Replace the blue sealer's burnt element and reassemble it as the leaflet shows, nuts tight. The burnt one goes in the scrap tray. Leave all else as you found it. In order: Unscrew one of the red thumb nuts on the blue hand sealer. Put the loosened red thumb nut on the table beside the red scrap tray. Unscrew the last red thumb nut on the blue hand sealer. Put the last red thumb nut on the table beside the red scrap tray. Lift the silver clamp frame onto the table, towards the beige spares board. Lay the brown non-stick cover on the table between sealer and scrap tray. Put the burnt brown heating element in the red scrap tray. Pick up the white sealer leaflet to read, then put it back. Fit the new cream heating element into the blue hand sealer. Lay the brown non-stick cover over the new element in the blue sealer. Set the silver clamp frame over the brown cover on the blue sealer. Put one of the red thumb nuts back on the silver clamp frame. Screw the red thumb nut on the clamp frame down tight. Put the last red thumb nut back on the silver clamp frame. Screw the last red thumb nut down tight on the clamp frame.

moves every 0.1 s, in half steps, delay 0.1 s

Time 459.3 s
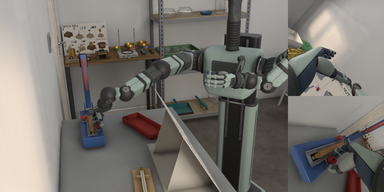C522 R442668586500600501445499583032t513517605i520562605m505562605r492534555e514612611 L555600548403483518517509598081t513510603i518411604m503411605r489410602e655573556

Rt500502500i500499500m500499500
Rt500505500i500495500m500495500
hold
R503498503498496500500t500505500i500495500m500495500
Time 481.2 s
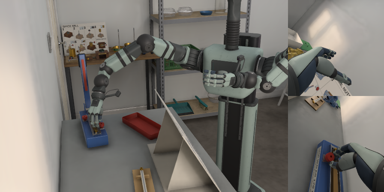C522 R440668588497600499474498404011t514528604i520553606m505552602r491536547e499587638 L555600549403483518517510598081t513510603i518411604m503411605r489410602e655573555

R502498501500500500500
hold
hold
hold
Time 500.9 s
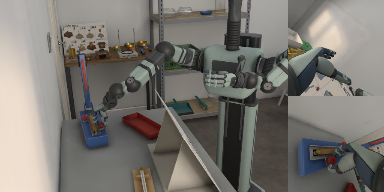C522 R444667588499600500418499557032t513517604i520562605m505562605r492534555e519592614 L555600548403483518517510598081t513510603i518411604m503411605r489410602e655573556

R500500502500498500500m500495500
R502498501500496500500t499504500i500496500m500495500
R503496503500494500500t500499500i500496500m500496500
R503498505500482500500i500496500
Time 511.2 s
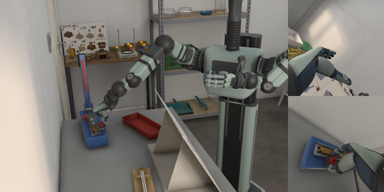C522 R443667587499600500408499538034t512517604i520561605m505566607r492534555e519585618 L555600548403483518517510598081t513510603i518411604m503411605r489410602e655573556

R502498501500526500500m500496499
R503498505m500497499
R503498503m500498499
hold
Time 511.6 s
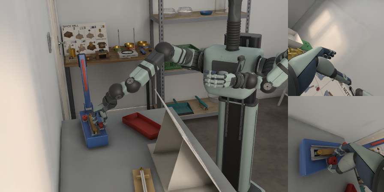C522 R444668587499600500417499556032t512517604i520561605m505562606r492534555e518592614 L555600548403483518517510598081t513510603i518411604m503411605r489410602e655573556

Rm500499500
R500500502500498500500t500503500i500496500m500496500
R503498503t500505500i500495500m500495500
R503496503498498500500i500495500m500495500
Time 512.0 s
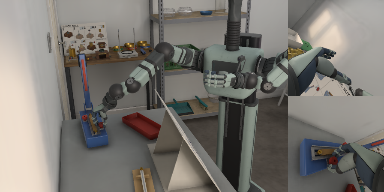C522 R444668587499600500416499555028t512518604i520559605m505559605r492534555e518592614 L555600548403483518517510598081t513510603i518411604m503411605r489410602e655573556

R503496503498496500500t500504500i500496500m500496500
R503498503500486500500t500503499i500499499m500499499
R503498503502474500500t501511497i499496499m500496498r500500498
R501498504500446500500t501519494i499493497m500492496
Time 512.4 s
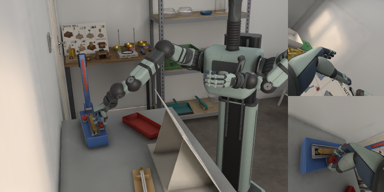C522 R444667587499600500413499549021t513521604i520555605m505556605r492534555e519590615 L555600548403483518517510598081t513510603i518411604m503411605r489410602e655573556

R501500504500416498500t501520493i499491497m500491496r500500497
R500500502500398498500t500521493i499491497m500490496e487446548
R500502502500392500500r500500498
R500502500498390500500i498492498r500500498
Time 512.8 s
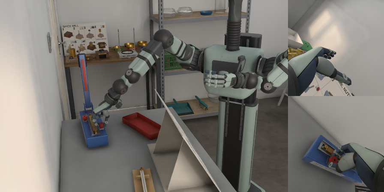C522 R444667587499600501401499490018t514524604i520553604m505555604r492534552e518580622 L555600548403483518517510598081t513510603i518411604m503411605r489410602e655573556

R498504499500390498500r500500498
R498504499500388498500
R497506497498388500500i499493498r500501498
R495506495498388500500
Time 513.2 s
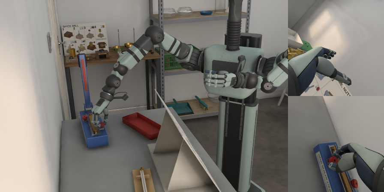C522 R444667587499600501438500422018t514523604i519552604m505554604r492534550e508577634 L555600549403483519517510598081t513510603i518411604m503411605r489410602e655573556

R496508493500388500500t499522493m500493498r500501498
R497510495500402500500
R497508495498424500500t497524492i500497499m500496499r500501499e446594540
R497508495498440500500t499524492i499495498m499495498r500501499e458592533
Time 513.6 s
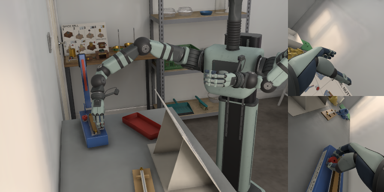C522 R444668586499600501506501400018t517520605i519550604m505550603r492535548e493592643 L555600549403483519517510598081t513510603i518411604m503411605r489410602e655573556

R496508493499446502500e469602516
R494508493499456502500e480594503
R495506495
R497502495498494500500
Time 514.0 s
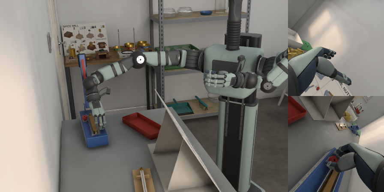C522 R443669587499600501539501408015t521522604i519550604m504548602r492536547e487610648 L555600549403483518517510598081t513510603i518411604m503411605r489410602e655573555

R499498494
hold
Rt494519495i500496499m500498500
R499494494t493516495i500497499m500499500
R499492494t493515496
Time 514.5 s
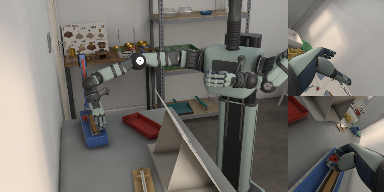C522 R443669587499600500540500408015t522522604i519551604m505549602r492536547e487612648 L555600549403483518517510598081t513510603i518411604m503411605r489410602e655573555

R498488492t493513497i499497499m501500500
R500484492t493512497
R500480492i499497499
R502476493t494513497
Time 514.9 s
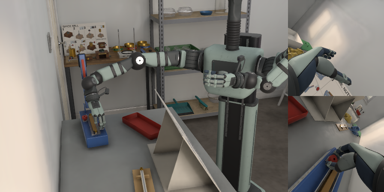C522 R443669587500600500540501408018t520521605i519552604m506550603r492536547e487612648 L555600548403483518517510598081t513510603i518411604m503411605r489410602e655573555

R504498501500500500500
Rt496514496m499500500
Rt498514496
Rt500513497
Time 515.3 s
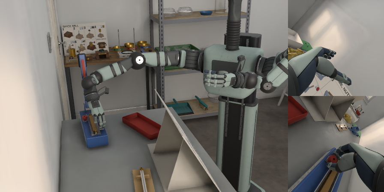C522 R443668587500600500540500408019t517520605i519554605m505550603r492536547e487611649 L555600548403483518517510598081t513510603i518411604m503411605r489410602e655573555

Rt501513497
hold
R504498501
hold
Rt502512497
hold
R504498501
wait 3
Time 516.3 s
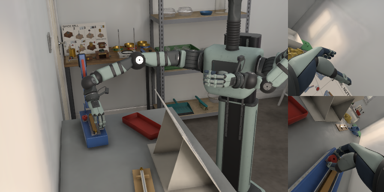C522 R443668587500600501540501408020t518520605i520555605m505551603r492536547e487611649 L555600548403483518517510598081t513510603i518411604m503411605r489410602e655573555

Rt501511498
Rt501505499i500497499
Rt500499500i500501500m500501500
hold
Rt500499500i500501500m500501500
Ri500501500m500501500
Rt500498500i500502500m500502500
Rt500496499i500503500m500504500
Rt500497500
Rt498499500i500502500m500505501r500499503
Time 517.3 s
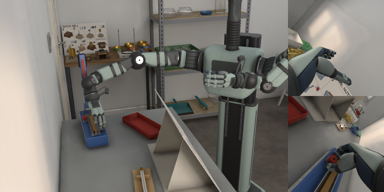C522 R443668587500600501540501408027t518517604i520558605m505555603r492536547e487611649 L555600548403483518517510598081t513510603i518411604m503411605r489410602e655573555

Rt497501500i500502500m500505501r500498505
Rt496501500m500504501r500498506
Rt497501500i500502501r500499505
Rm501502501
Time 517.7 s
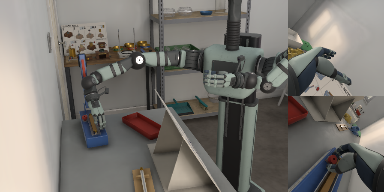C522 R443668587500600501540501408031t514517604i520560605m505560604r492534553e487611649 L555600548403483518517510598081t513510603i518411604m503411605r489410602e655573555

Rr500500502
Rt499500500
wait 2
R507496502
hold
R507496502
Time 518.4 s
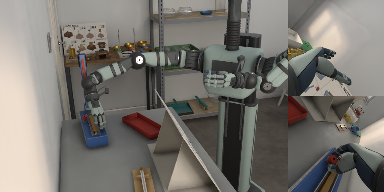C522 R443668587500600501540501408032t513517604i520562606m506561605r492534555e487611649 L555600548403483518517510598081t513510603i518411604m503411605r489410602e655573555

hold
hold
R504506491498500499500
R503512485497498497500
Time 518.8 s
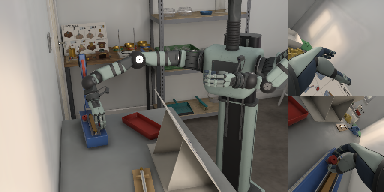C522 R443668587500600501540501408032t513517604i520562606m506561605r492534555e487610649 L555600548403483518517510598081t513510603i518411604m503411605r489410602e655573555

R502510491497498497500
Rt500502500
R504498501m499500500
hold
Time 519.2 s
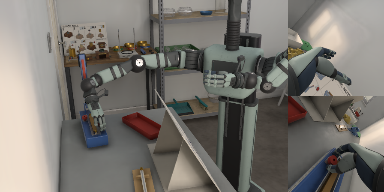C522 R443670585502600499541498409033t513516605i520562606m506561605r492534555e487615648 L555600548403483518517510598081t513510603i518411604m503411605r489410602e655573555

Rt499503500
R504498501500502500500
R504498501500506500500
R504498499500520500500
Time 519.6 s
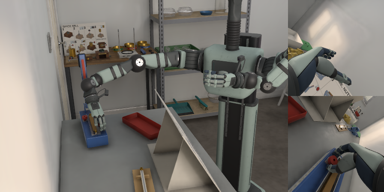C522 R443670585502600499540498408033t513516605i520562606m505562605r492534555e487614648 L555600548403483518517510598081t513510603i518411604m503411605r489410602e655573555

R506498499500534500500t500504500
R506498501500550498500
R502496501501562498500t503505500
R499496502502570500500t504506499
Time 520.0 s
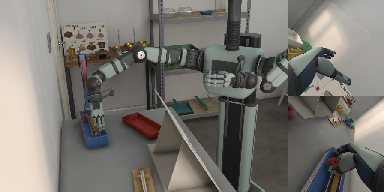C522 R444670585503600499514498401035t509514605i520562606m506563605r492534555e488603647 L555600549403483518517510598081t513510603i518411604m503411605r489410602e655573555

R494494501502584501500t505507499e553414463
R489494505502600501500t505508499m497497500
R486496510504610501500t503506499m497500500
R486496512504612501500t501500500
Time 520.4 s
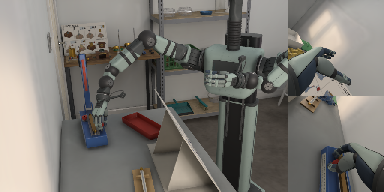C522 R445669585503600499454500411025t514520604i520561606m507555604r492534555e499584640 L556600548403482518517510598081t513510603i518411604m503411605r489410602e655573555

R488494509504612501500t499497500m497509502
R487494513505612503500t498496501m497510503
R483494516505612503500m497511502
R482494521505614503500i500505500m497510502
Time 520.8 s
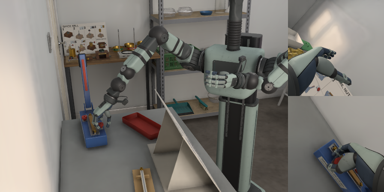C522 R446669583503600498405502468026t513518604i520558605m506557604r492534555e512577630 L556600547403482518517509598081t513510603i518411604m503411605r489410602e655573555

R482492527507616502500m497510502
R483490533507614502500i501509501m496511501
R488492536505582503500i501511502m495511501
R505498513500534500500i500502501m497502500
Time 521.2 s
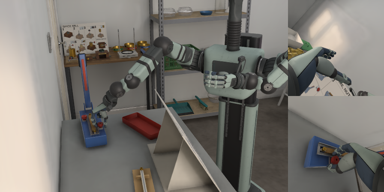C522 R443668586502600499410502544035t513517605i520563605m503567606r492534555e517586618 L555600548403483519517509598081t513510603i518411604m503411605r489410602e655573555

Ri500499500m500496500
R503500497i500497500m503494500
Rm503494499
Rt500502500i500498500m502498499
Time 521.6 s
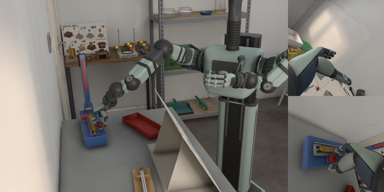C522 R444668587502600499413502550033t512517605i520562606m504564606r492534555e517590616 L555600548403483518517510598081t513510603i518411604m503411605r489410602e655573556

Rt500506500i500495500m501499500
Ri500494500m501499500
R503496503498498500500t500506500i500499500
R505496503500494500500t500504499i499496499m500497499
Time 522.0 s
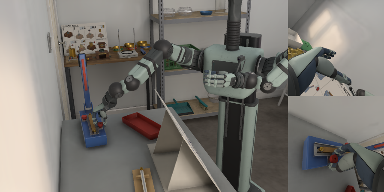C522 R444668587502600499413502550026t513522605i520559606m505562606r492534555e517590616 L555600548403483518517510598081t513510603i518411604m503411605r489410602e655573555

R505498503500484500500t501510497i499493498m500494498r500500498
R503498503500470500500t502517494i499488497m499490497
R504498501498440500500t502517493i499488497m499490497r500500497
R504498499496412501500t501518493i498486496m500489497
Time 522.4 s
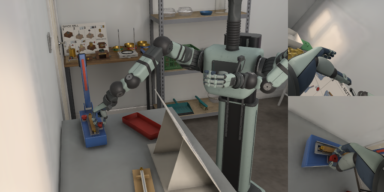C522 R444668587502600499406502535019t513528604i520558606m505559605r492534553e517586618 L555600548403483518517510598081t513510603i518411604m503411605r489410602e655573555

R504500499496396501500t501516494i498487497m500491497r500500498
R501502496496394501500t502514495i498489497r500500498
R502502493496394499500t502512496i499491498m500493498r500500498
R502504493496394499500t504515495i499491498m501493498r500500498
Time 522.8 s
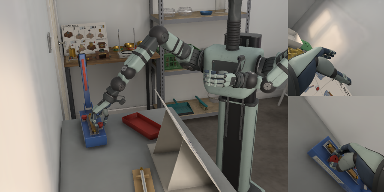C522 R443668587501600499407501463018t511527604i520556605m504559604r492534551e513576629 L555600549403483519517510598081t513510603i518411604m503411605r489410602e655573555

R501504494496392501500t504518494i499492498m501492498r500501498
R499504494496392501500t503521492m500491497r500501498
R497504495496392501500t501520492i499496498m500493498
R495504497496392501500t498515494i500495499m500494498r500501499
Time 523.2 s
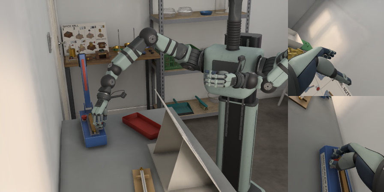C522 R445668585502600499461500408001t517536601i519548603m505552603r492535548e501581641 L556600548403483518517510598081t513510603i518411604m503411605r489410602e655573555

R495506503499408502500t495485505i501505502m500503503r500500503
R496506509500432502500m500504503r500499508e454596530
R496506509500452502500t495481506
R495506514502474500500t493480505
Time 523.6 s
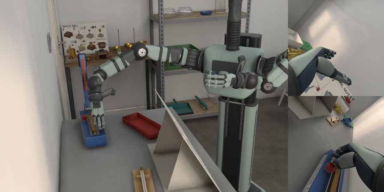C522 R445668583501600498520498402001t518539601i520552605m505553605r492534553e490599647 L556600548403483518517509598081t513510603i518411604m503411605r489410602e655573556

Rt492478504i500501500
Rt490476504
Rt489474504
R499500506500500500500t488472503
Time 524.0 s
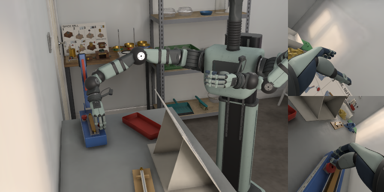C522 R445668583501600498528498404005t518536602i520553605m505553605r492534556e488605648 L556600548403483518517509598081t513510603i518411604m503411605r489410602e655573556

R498500507t487470502
Rt487472501
Rt488474501
Rt487474500
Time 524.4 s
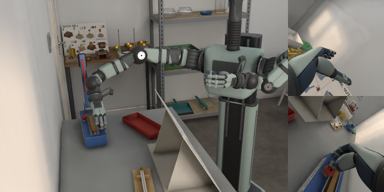C522 R446667581501600497529497404013t515528603i520554605m505553605r492534556e488604647 L556600548403483518517509598081t513510603i518411604m503411605r489410602e655573556

Rt487474500
R492506516
R492500516
R492490516t487475500
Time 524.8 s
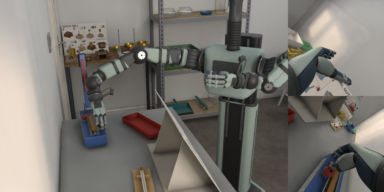C522 R446667581501600497529497404015t513526604i520554605m505553605r492534556e488604647 L556600548403483518517509598081t513510603i518411604m503411605r489410602e655573556

R492478516
R492464516t488476500
R494464518
Rt502499500
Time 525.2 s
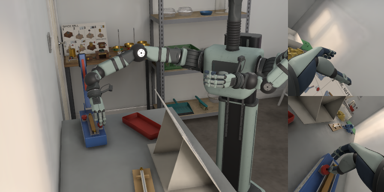C522 R445661583501600497528497404032t503509605i520554605m505553605r492534556e489601648 L555600548403483519517510598081t513510603i518411604m503411605r489410602e655573556

R502496501t509516500
R503500497t510518500
Rt506513500
hold
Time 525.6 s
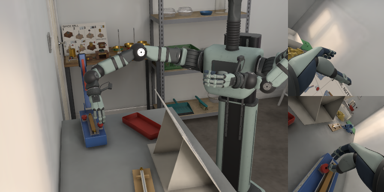C522 R445660583501600498528498404020t511521605i520554605m505553605r492534556e489600649 L555600548403483518517510598081t513510603i518411604m503411605r489410602e655573556

Rt501503500
R504498501
hold
hold
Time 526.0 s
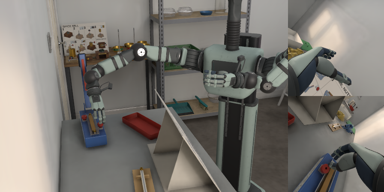C522 R445660583501600498528498404016t512525605i520554605m505553605r492534556e489600648 L555600548403483518517510598081t513510603i518411604m503411605r489410602e655573556

hold
hold
R505496503500526500500t500498500i500502500m500502500
R505494505500554500500t500494500i500505500m500506500
R504490507500566502500t500491500i500509500m500509500
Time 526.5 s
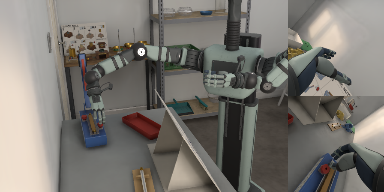C522 R445661583501600498522498402017t512525605i520554605m505554605r492534556e490597648 L555600548403483518517510598081t513510603i518411604m503411605r489410602e655573556

R502494510502568501500t500492500i500508500m500508500
R498496511502566501500
R498498509502566501500
R498500509502566500500
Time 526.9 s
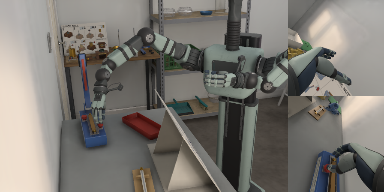C522 R445660584500600498474498404035t512516605i520563605m505563605r492534556e500580645 L555600548403483518517510598081t513510603i518411604m503411605r489410602e655573555

R500498508502566500500
R500498508502564500500
R499498506502564501500
R499498506502566500500
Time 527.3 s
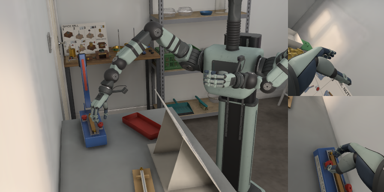C522 R444660586500600500432499427036t512515605i520564605m505564605r492534556e508573639 L555600548403483518517510598081t513510603i518411604m503411605r489410602e655573555

R499498506502566500500
R500500508502566500500
R498500509502566500500
R498500509502564500500
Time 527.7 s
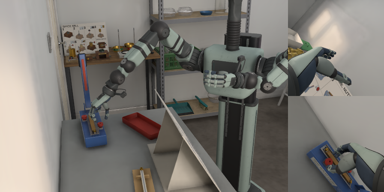C522 R444660587500600500406500467036t512515605i520564605m505564605r492534556e515572632 L555600548403483518517510598081t513510603i518411604m503411605r489410602e655573556

R498498507500560500500
R499498504500540500500
hold
hold
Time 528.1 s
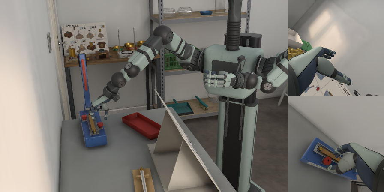C522 R443660588501600500400501507036t512515605i520564605m505564605r492534556e518576625 L555600548403483518517509598081t513510603i518411604m503411605r489410602e655573556

hold
hold
hold
R499500502
R497500503
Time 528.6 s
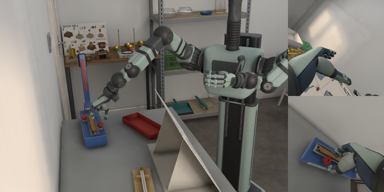C522 R443660588501600500400501508036t512515605i520564605m505564605r492534556e518576625 L555600548403483518517510598081t513510603i518411604m503411605r489410602e655573556

hold
hold
hold
R500510500t501501500
R498522500502502500500t501507499i500497500m500498500r500500499
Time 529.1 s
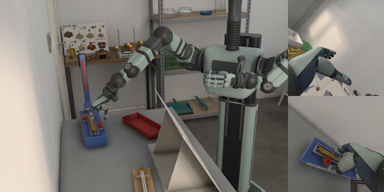C522 R443660588501600500400501508036t512515605i520564605m505564605r492534556e518577625 L555600548403483518517510598081t513510603i518411604m503411605r489410602e655573556

R498526500t500502500i500499500m500499500r500499500
R499524502t500504500i500499500m500498500
R501518504t500498500i500499500
R503510503
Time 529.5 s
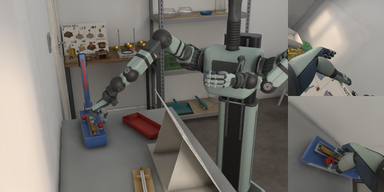C522 R442665588501600501400501509031t513519604i520562605m505562605r492533556e516580623 L555600548403483518517510598081t513510603i518411604m503411605r489410602e655573556

R502504501
hold
hold
hold
